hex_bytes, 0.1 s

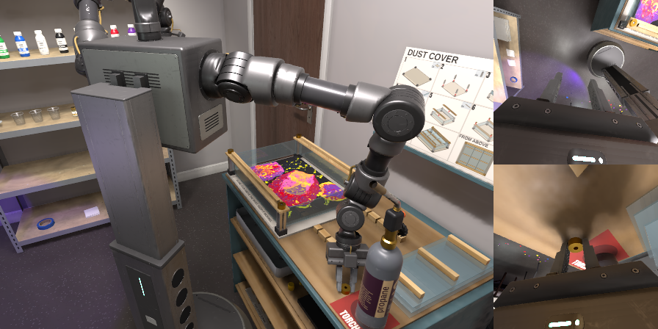R 254 733 609, -4 94 -34, 99 0 -10, 25. L -350 284 1395, 0 100 0, 44 0 -90, 50. Base. Camera 1588, -2 48 88, 100 3 0

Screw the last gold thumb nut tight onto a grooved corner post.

7F68007E8800800800D848008008008008008008B9800800800
